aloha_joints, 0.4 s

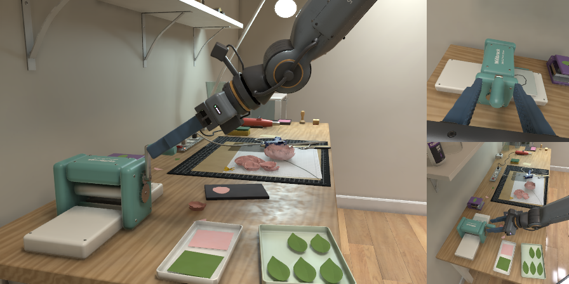R joints -34 32 108 153 18 18, 693 466 161, 60 58 -55, 70 -71 3, 56. Torso joints 554. Camera 11 745 316, 85 -49 -20, -50 -87 0
[-0.589, 0.558, 1.892, 2.671, 0.322, 0.316, 0.44, 0.554]

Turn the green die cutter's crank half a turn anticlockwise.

[-0.573, 0.454, 1.999, 2.623, 0.340, 0.350, 0.44, 0.554]
